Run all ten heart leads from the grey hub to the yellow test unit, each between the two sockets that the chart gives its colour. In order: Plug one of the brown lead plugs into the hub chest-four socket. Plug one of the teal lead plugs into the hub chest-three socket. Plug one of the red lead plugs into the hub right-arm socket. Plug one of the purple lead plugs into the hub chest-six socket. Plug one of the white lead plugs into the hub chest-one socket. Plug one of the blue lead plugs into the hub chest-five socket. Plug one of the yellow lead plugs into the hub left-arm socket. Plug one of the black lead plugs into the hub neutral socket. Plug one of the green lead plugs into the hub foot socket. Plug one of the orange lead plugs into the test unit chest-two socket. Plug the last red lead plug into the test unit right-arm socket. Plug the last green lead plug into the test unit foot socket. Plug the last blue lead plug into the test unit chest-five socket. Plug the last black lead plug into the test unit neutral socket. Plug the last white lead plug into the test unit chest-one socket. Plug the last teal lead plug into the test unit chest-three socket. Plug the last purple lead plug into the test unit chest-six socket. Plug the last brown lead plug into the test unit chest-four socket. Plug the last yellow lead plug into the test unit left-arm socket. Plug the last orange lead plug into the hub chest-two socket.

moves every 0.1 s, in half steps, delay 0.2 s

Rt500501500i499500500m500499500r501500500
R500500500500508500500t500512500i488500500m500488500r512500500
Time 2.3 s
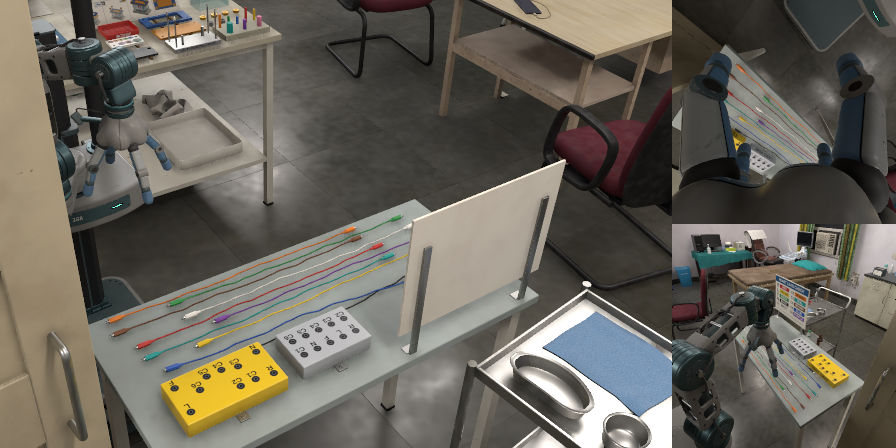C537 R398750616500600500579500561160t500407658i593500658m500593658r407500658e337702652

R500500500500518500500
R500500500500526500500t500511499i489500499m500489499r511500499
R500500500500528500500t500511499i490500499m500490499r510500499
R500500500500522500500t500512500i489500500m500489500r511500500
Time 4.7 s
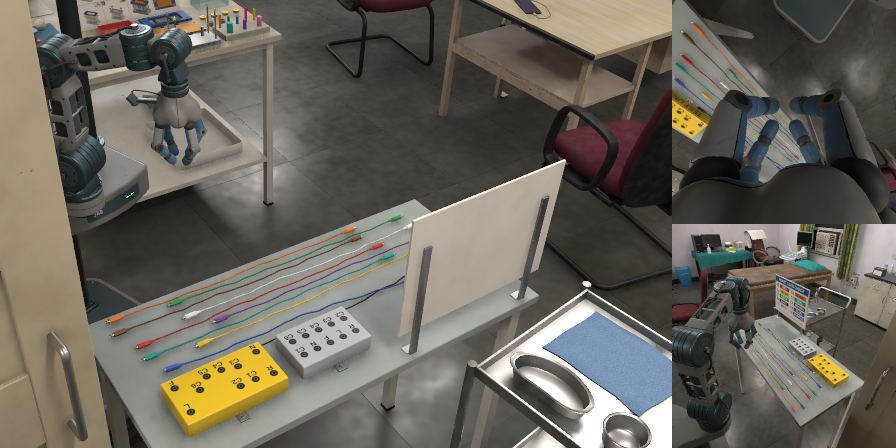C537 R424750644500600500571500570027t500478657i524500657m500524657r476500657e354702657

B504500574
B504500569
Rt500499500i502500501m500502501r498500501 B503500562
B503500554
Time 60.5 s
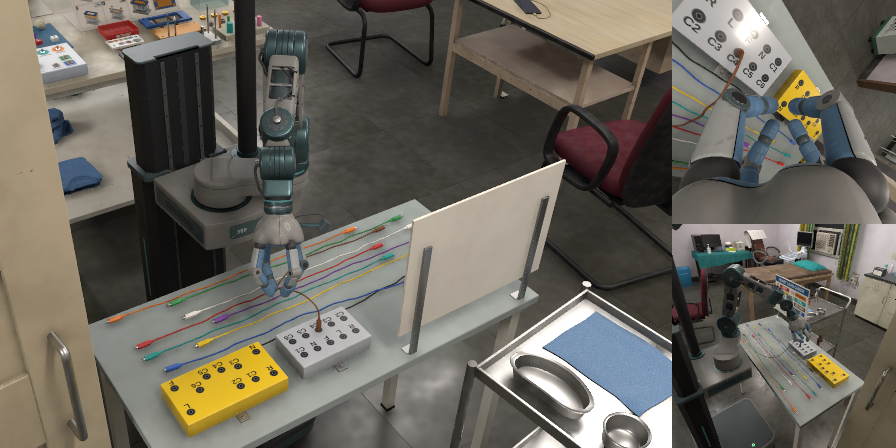C537 R481782565503587450417474450025t500477656i521500656m500521656r478500656e481692661

R390520493477548513500t500497501i505500502m500505502r495500502e494512479
R388524494482550515500t500502499i497500499m500497499r503500499
R386534488488552520500t500498501i506500502m500505502r495500502
R384544489493552520500i504500502
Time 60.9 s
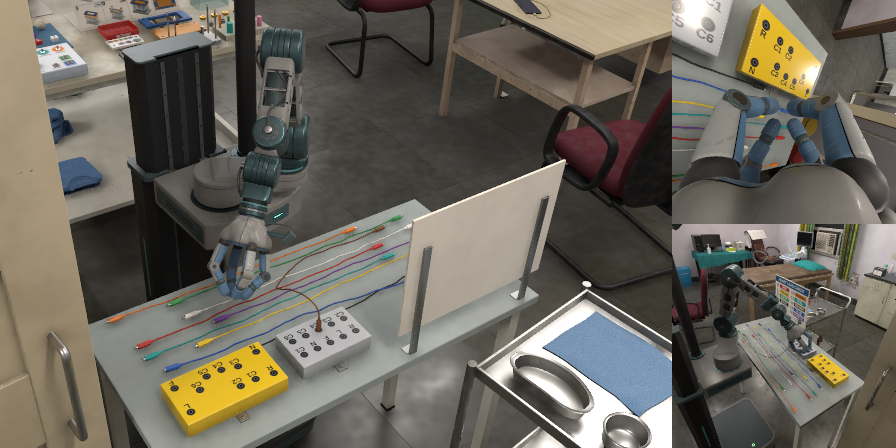C537 R457784564478575438409462485022t500478656i518500655m500519655r481500655e480693661

R389558489496550519500t500498502m500504502
R398570490499546515500
R430570491500530511500
R464562495500514506500
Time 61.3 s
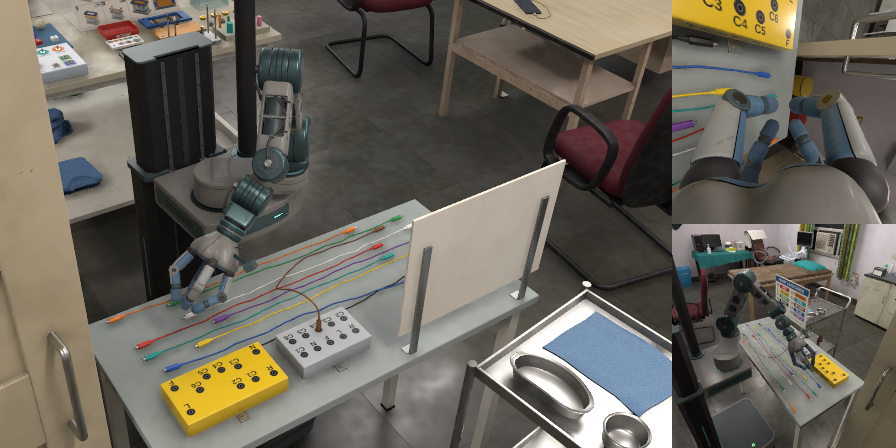C537 R433793562448567447415451520028t500476657i523500657m500523657r477500657e479698644

R487538501501506504500
R496520500
hold
hold
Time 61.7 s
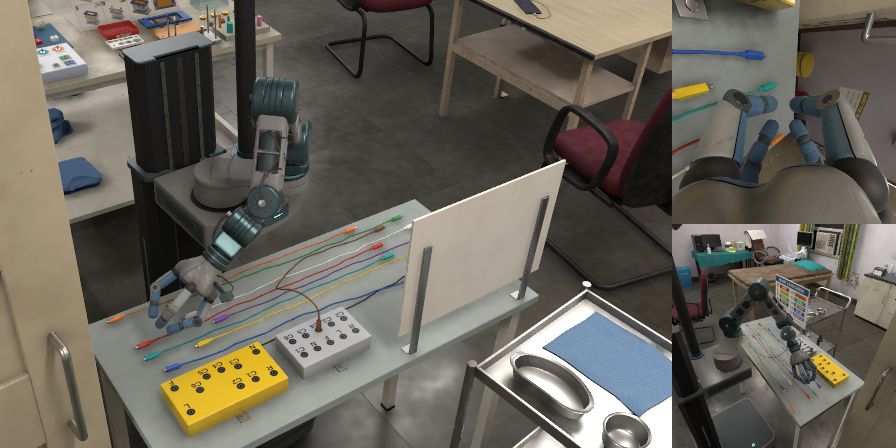C537 R422805562438564456422446532029t500476658i524500658m500524657r476500657e478707629

hold
R493508488
R485520473
R479534463e486532463
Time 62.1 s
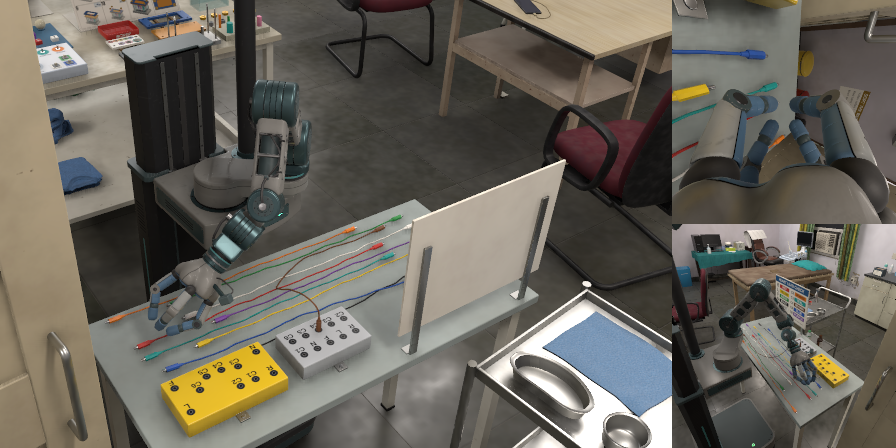C537 R422805561437564456422446532029t500476658i524500658m500524657r476500657e478707628

R479542461
R485542473
R494536483
R498524494
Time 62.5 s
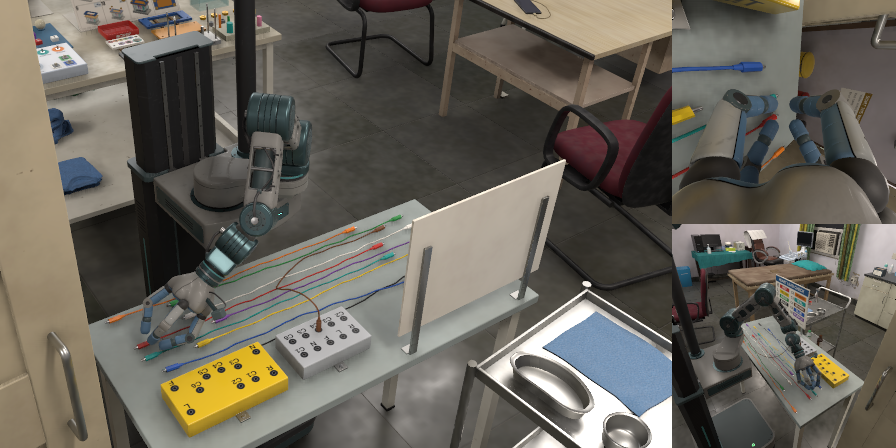C537 R418811555437564456422446532029t500476658i524500658m500524657r476500657e475713621

R499512498t500506500i495500500m500495500r504500501
R500508500
R500506500t500506500i495500500m500495500r505500500
Rt500504500i495500500m500495500r506500500
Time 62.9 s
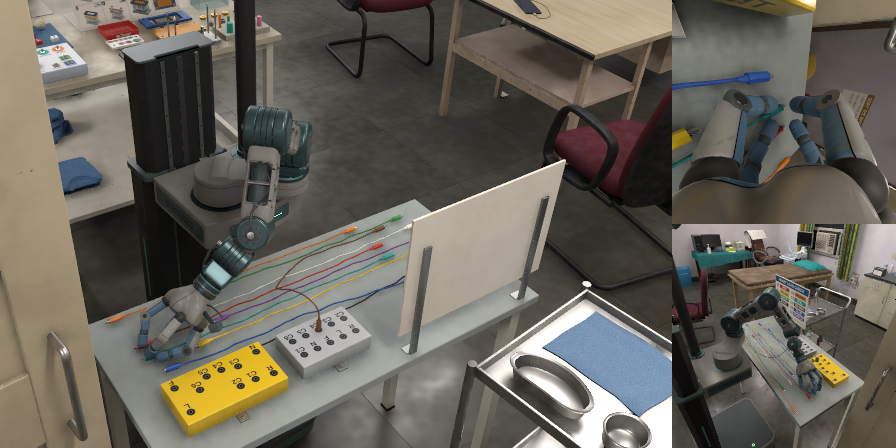C537 R417817553437564456422446532027t500477658i523500658m500523658r476500657e474717616

R500504500t500504498i496500498m500496498r505500498
R500504500i496500498m500496498
Rr504500497
R500504500
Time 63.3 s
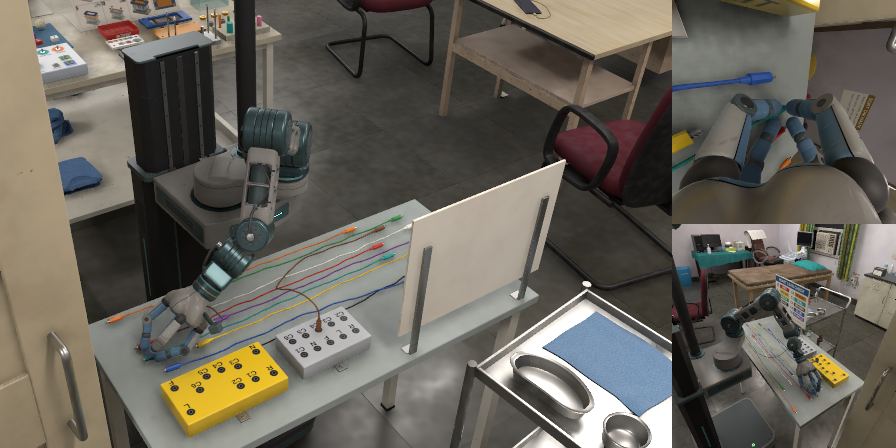C537 R417818553437564456422446532015t500483658i517500657m500517657r481500658e474718616

hold
R500504500
hold
hold
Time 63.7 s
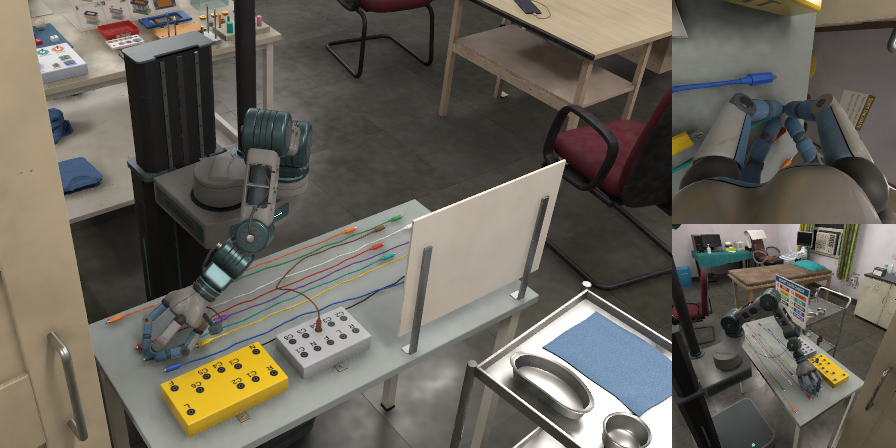C537 R417818553437564456422446532012t500483657i514500656m500515656r482500657e474718616

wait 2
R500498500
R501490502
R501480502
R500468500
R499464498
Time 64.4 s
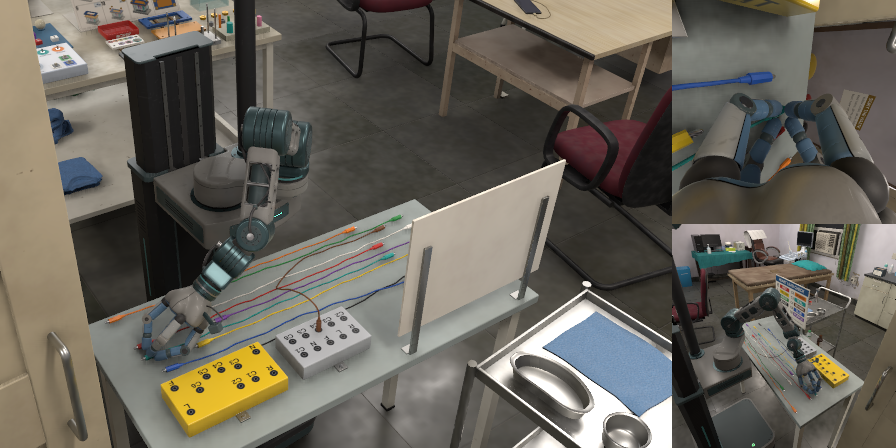C537 R418817553437564456422446532012t500483657i514500656m500515656r482500657e474717616

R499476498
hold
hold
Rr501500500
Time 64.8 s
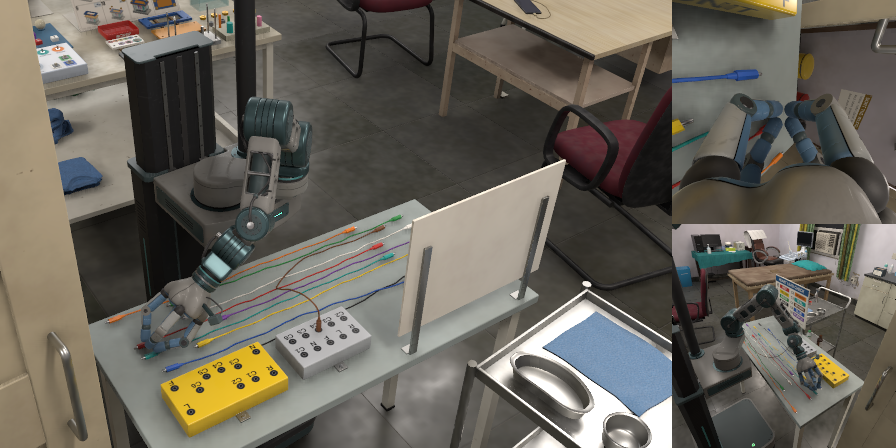C537 R418812553437564456422446532011t500485656i514500656m500515656r484500656e475713619

R501496504t500499502i502500502m500501502r499500503
R507476512496500501500t500497502i504500502m500503502r497500503
R515458527t500494501i507500501m500506501r494500501
R523466538t500493500i508500500m500508500r493500500
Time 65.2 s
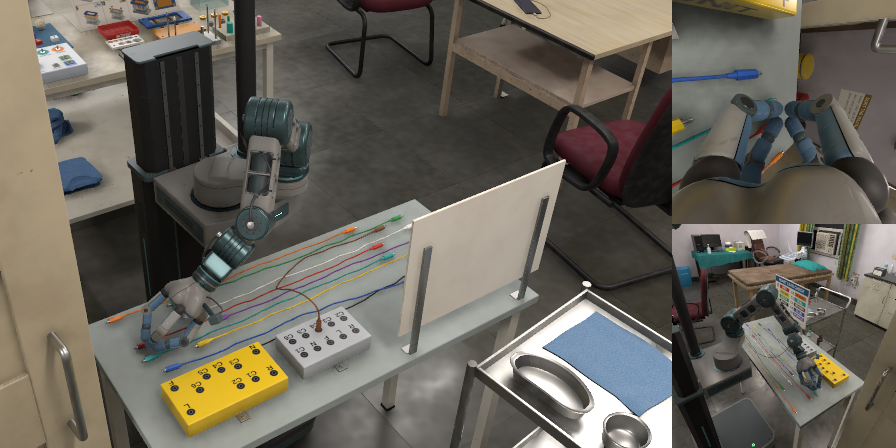C537 R418811553437564456422446532012t500484657i515500657m500515657r484500657e475713619

R527488541502500499500t500494500i506500500r494500500
R517500528
R507500512r498500500
R501500504
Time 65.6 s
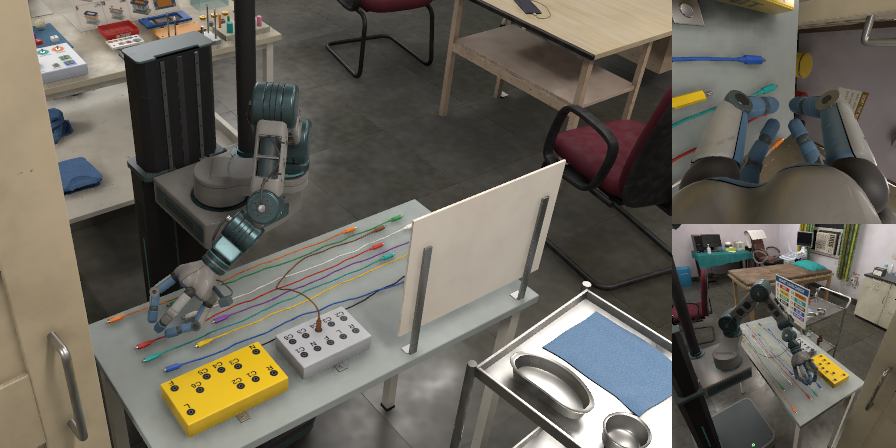C537 R423806560437564455422446532027t500477658i523500657m500523657r477500658e478708627

R501500502502500499500
R500500500
hold
hold
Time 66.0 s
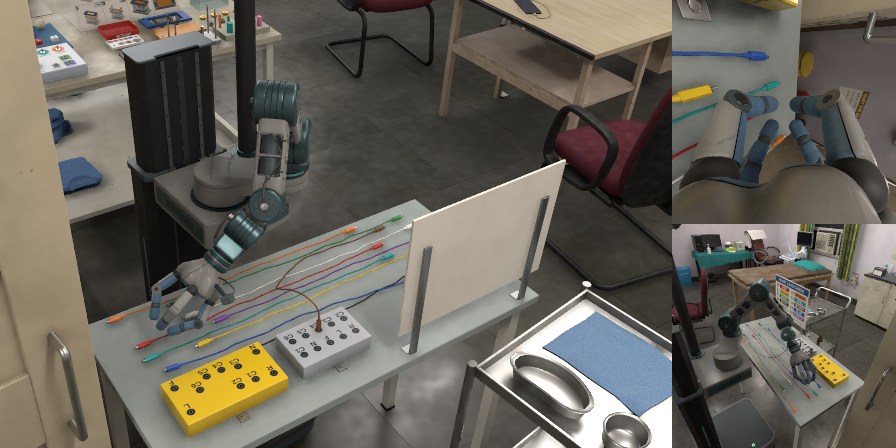C537 R423805562437564456422446532029t500476658i524500657m500524657r476500657e478708629

hold
R492508486
R483520472
R475534458501498502500
R475542456
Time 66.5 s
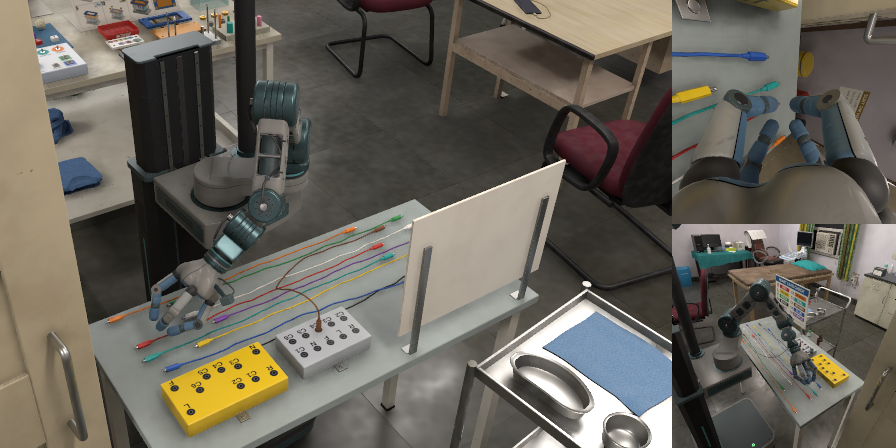C537 R422806560437564456422446532029t500476658i524500657m500524657r476500657e478708627

R481542469500496500500
R489534483
R495522493
R499514498t500506500i495500500m500496500r505500500
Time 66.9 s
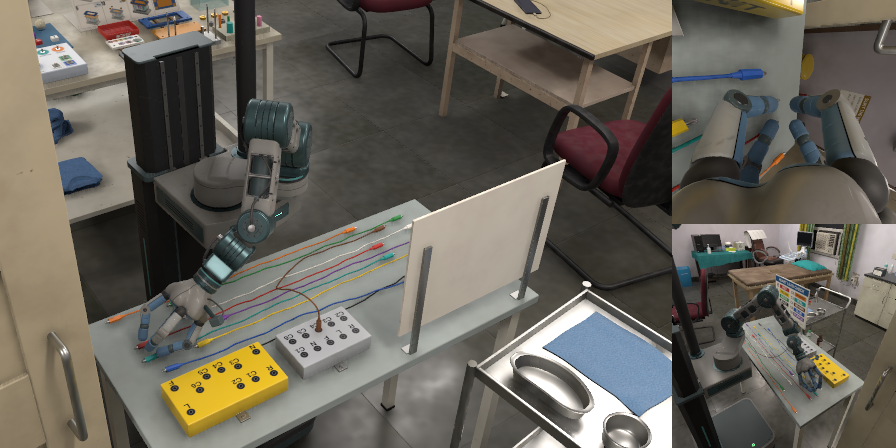C537 R418814552437564455422445530029t500476658i524500657m500524657r476500657e474715618

R502510499
R500506500t500506499i495500500m500496500r505500500
R500504500t500504499i495500500m500496500r505500500
R500504500m500496500r499500500
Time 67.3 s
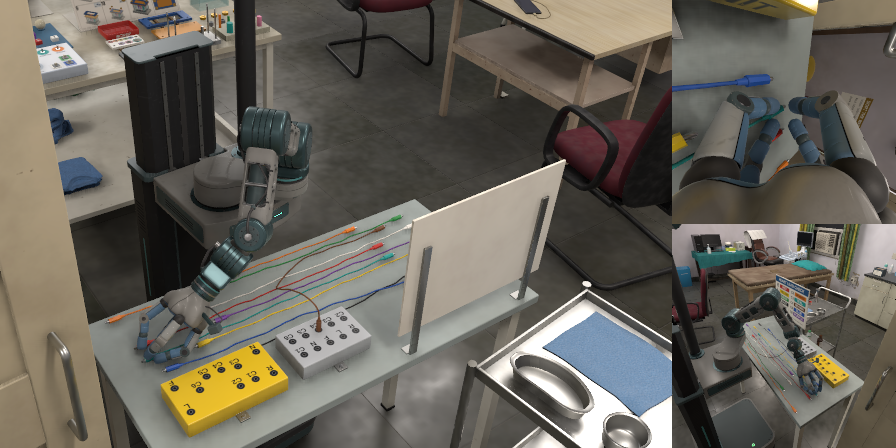C537 R417818552438564455422445530022t500480658i521500658m500521657r479500658e473717615

Rt500503499i497500498m500497499r504500498
R500504500i497500498
R500506500m500499498
hold
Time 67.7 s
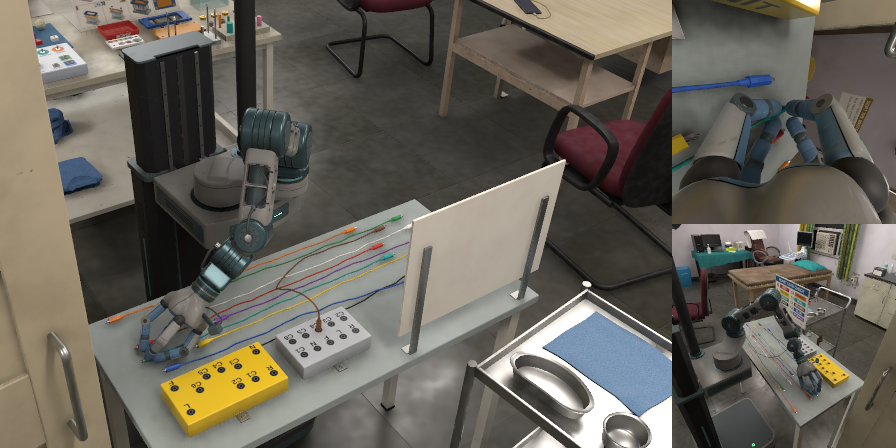C537 R417818552438564455422445530016t500483658i516500657m500517657r481500657e473718615

R500506500
hold
R500508500
hold
R500506500
R500502500
R500492500
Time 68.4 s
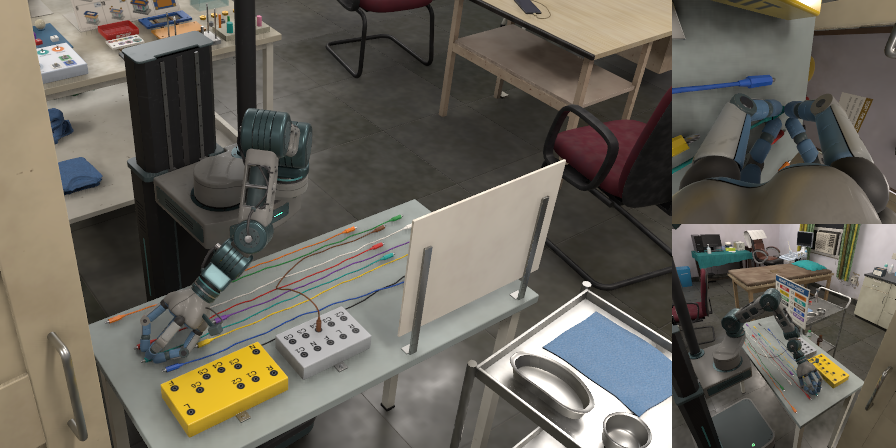C537 R417818552438564454422445530014t500483657i514500656m500516655r482500657e473718615

R500482500
R500470500
R501466502t500503498r504500498e504484526
R500476500e502488523
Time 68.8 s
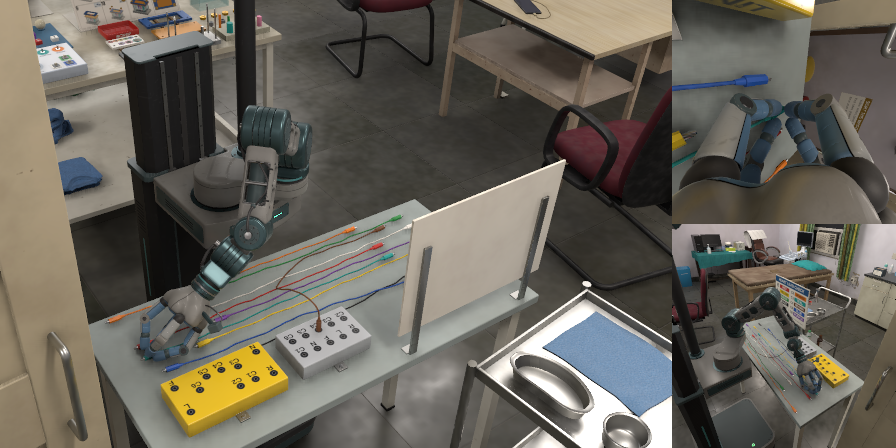C537 R417816551438564455422445530014t500483658i514500656m500516655r482500657e473716616

R500490500e501496508
Rt500503499
hold
hold
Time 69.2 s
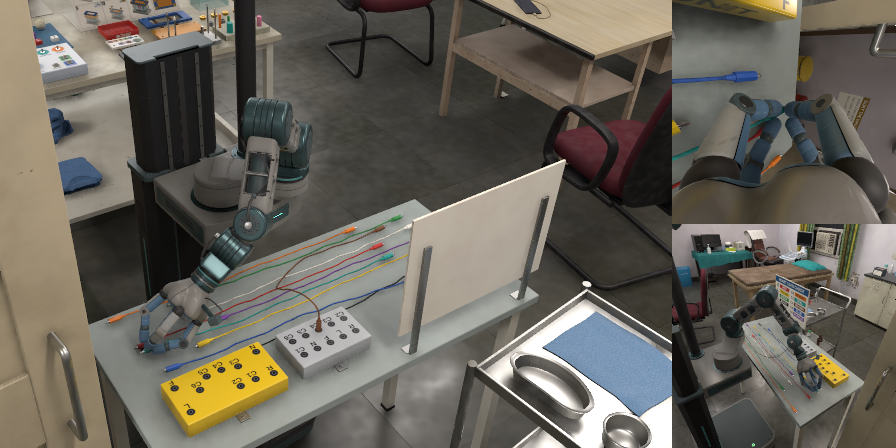C537 R417812552438564455422446530014t500483657i514500656m500516655r482500657e474714619

R517476511499494498500
R537454524499486498500
R565444546501470497500
R584452556503456497500
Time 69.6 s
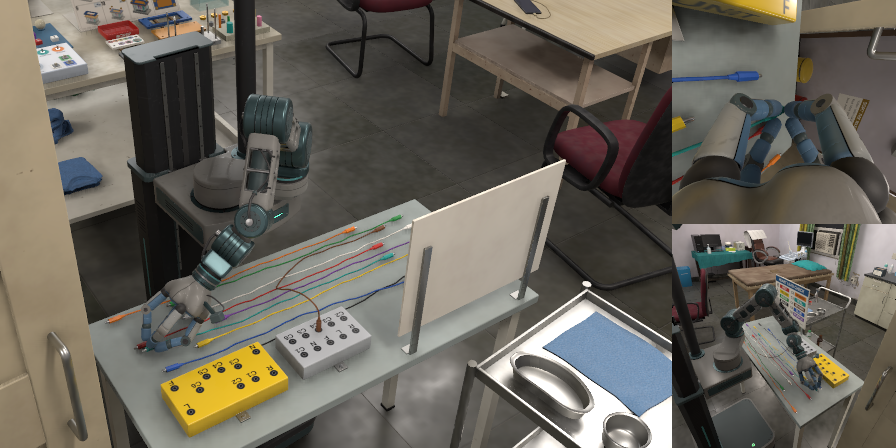C537 R420809553440564453420446528014t500483657i514500656m500516655r482500657e474712621

R591460557505448496500
R590466555503446497500
R588470550501446497500
R587474543499448498500
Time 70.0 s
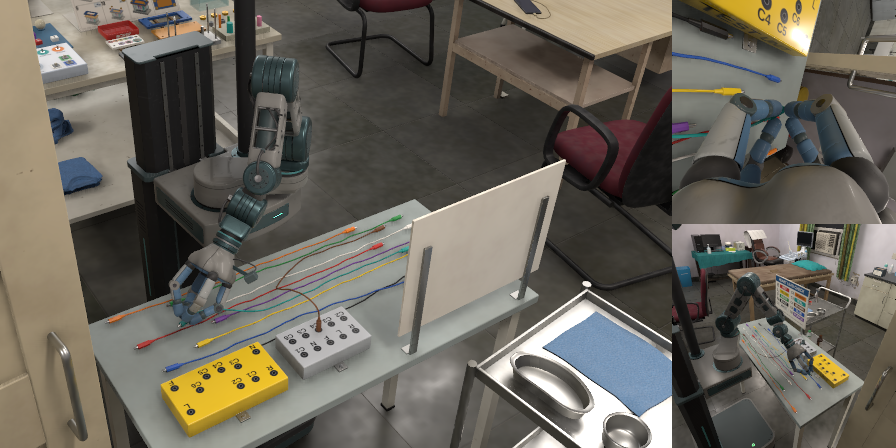C537 R437799563459566438415447501014t500483657i514500656m500516655r482500657e477700642

R590476534499446496500
R594478522498446494500
R593484486497448497500e483504524
R587496447496452501500e488516470
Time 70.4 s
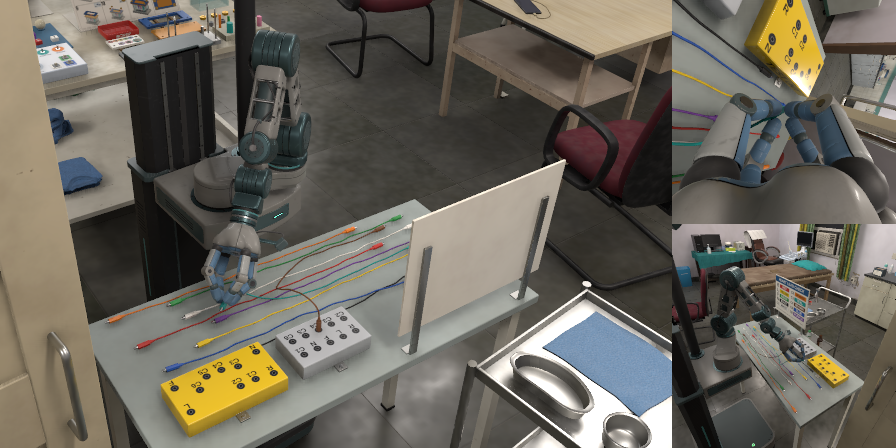C537 R457794571486566426420449469014t500483657i514500656m500516655r481500657e476694661

R556528418497466503500e491528416
R525556409498482505500
R506568444
R499562487
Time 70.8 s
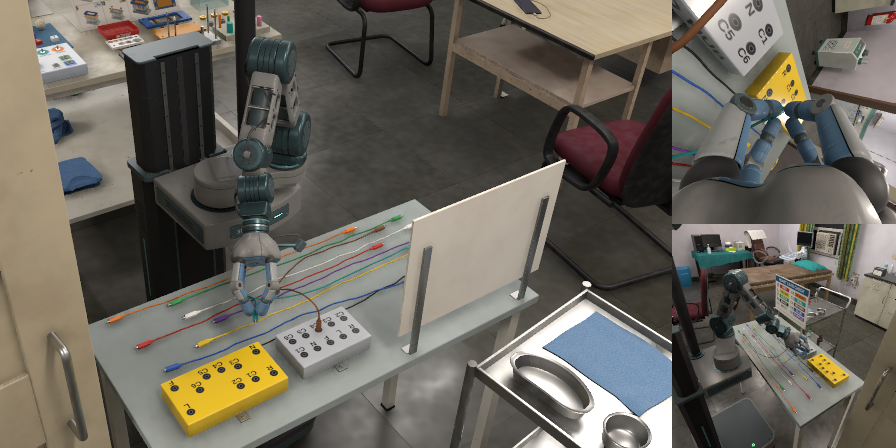C537 R472796560506564424432447449014t500483657i514500656m500516655r481500657e474696657

R497544508
R497526503
R497512499
hold
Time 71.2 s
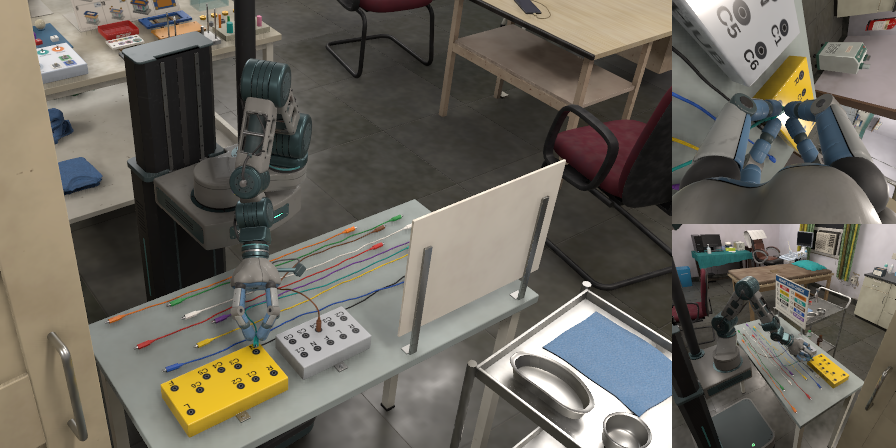C537 R472807556507564424434446448014t500483657i514500656m500516655r481500657e471703643

R500500500
hold
hold
hold
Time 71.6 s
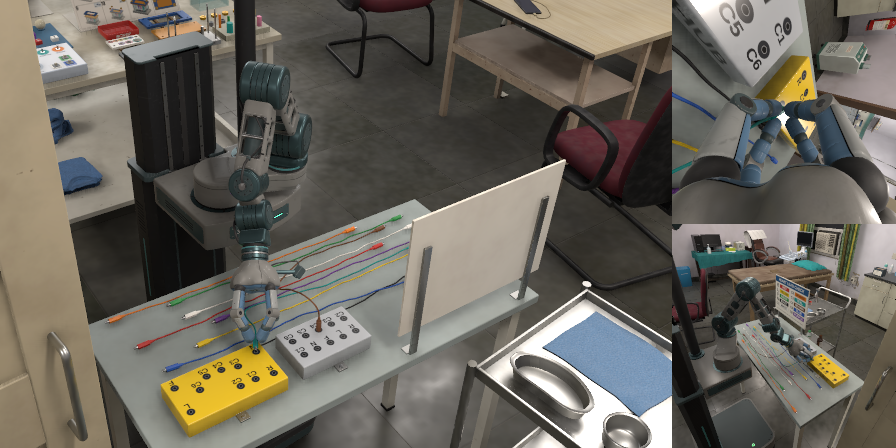C537 R472808556507564424434446449014t500483657i514500656m500516655r481500657e471704642

hold
hold
hold
Rt500500499i502500500m500502501r502500499
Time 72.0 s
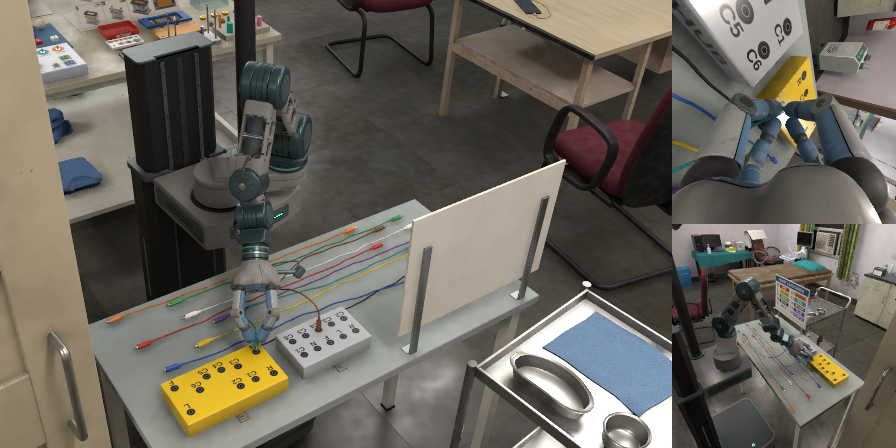C537 R472808556507564424434446448014t500483657i514500656m500516655r481500657e471704642

Rt500497500i506500501m500505502r498500500
Rt500495500i508500501m500506502r496500500
Rt500495501i507500502
Ri504500501m500503501
